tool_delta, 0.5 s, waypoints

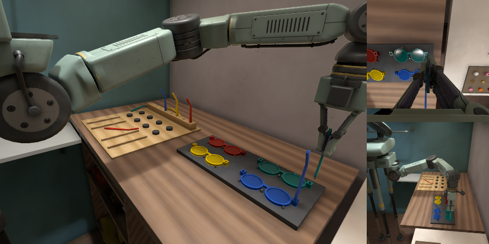R 324 198 375, 0 100 0, 64 0 -77, 4. Base. Camera 1135, 1 37 93, 100 -3 0

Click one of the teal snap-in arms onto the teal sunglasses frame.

R502493517499499500496
